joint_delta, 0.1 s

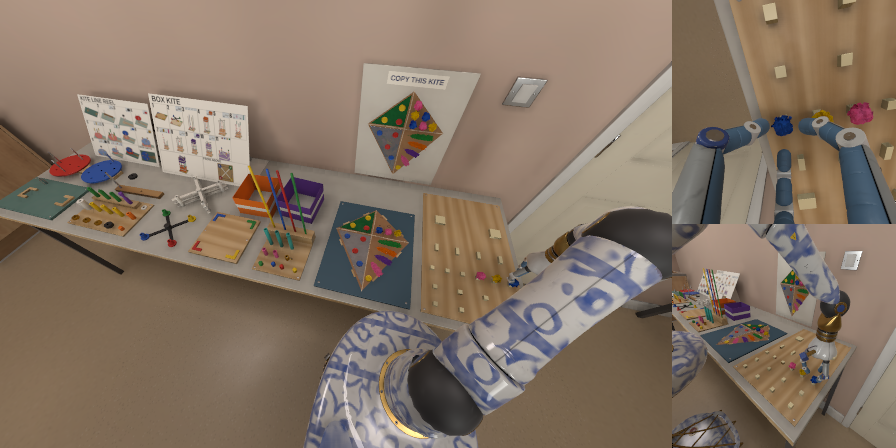R joints 41 48 -2 86 2 46 -94, 459 -353 809, 0 0 -100, 63 77 0, 39, tips 0 -27 147, 24 14 147, -24 14 147. Torso joints 504. Base. Camera 12 170 1520, 58 15 -80, 25 -97 0

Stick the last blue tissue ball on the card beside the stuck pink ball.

R499505500498500496502499t500500500i500500500m500499500 B500500500
